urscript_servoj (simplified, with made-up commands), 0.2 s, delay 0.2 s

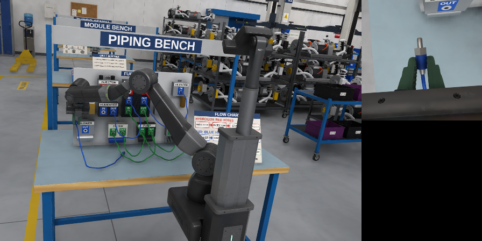R joints -54 54 46 -19 64 59, 596 515 202, 40 5 -91, 3 -100 -4, 15. Torso joints 489. Base. Camera -1044 588 753, 89 -35 -30, -34 -94 11
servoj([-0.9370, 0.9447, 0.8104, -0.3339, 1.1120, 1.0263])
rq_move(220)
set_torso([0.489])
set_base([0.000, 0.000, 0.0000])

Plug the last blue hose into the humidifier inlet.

servoj([-1.0626, 0.8659, 0.8024, -0.3884, 1.1457, 1.1260])
rq_move(254)
set_base([0.000, 0.000, 0.0004])
